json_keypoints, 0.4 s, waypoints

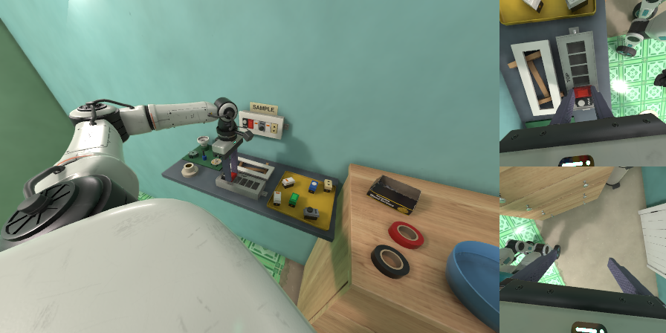R 307 -524 1063, 0 0 -100, 0 -100 0, 128. L 365 515 909, 1 0 -100, -88 -47 0, 39. Base. Head 53 38. Camera 121 68 1342, 47 63 -61, 80 -60 0
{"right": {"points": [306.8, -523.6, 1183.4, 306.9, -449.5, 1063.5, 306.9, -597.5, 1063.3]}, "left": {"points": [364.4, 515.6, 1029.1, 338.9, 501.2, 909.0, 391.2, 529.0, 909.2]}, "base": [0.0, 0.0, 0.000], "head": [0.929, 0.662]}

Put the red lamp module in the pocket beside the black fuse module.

{"right": {"points": [307.3, -522.5, 1183.9, 307.3, -448.5, 1063.9, 307.3, -596.5, 1063.9]}, "left": {"points": [364.7, 515.7, 1015.1, 343.2, 503.4, 895.1, 387.0, 526.8, 895.1]}, "base": [-0.1, 0.0, 0.000], "head": [0.927, 0.663]}
